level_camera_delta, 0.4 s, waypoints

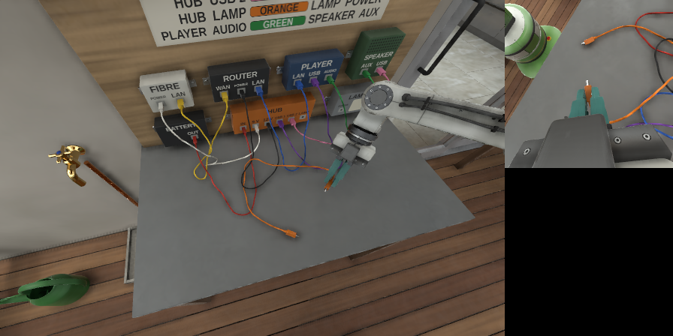R 219 486 277, -33 83 -44, -80 0 60, 11. Base. Head -14 57. Camera 601, 0 84 54, 100 0 0

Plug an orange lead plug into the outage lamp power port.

R535498535501549500489
